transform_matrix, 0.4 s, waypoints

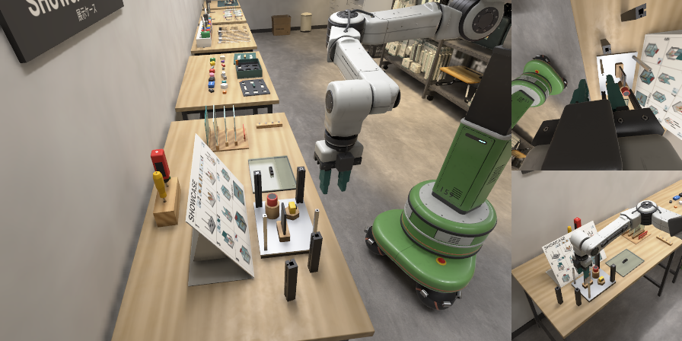R 891 145 298, 0 0 -100, 96 -27 0, 36. Base. Camera 1289 566 768, -33 -73 -60, -90 44 -4
matrix: 0.275 0.961 -0.003 0.891 0.961 -0.275 -0.004 0.145 -0.004 -0.002 -1.000 0.298; gripper: 0.036
base: 0.000 0.000 0.000

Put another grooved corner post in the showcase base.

matrix: 0.266 0.964 0.000 0.935 0.964 -0.266 0.000 0.158 0.000 0.000 -1.000 0.190; gripper: 0.052
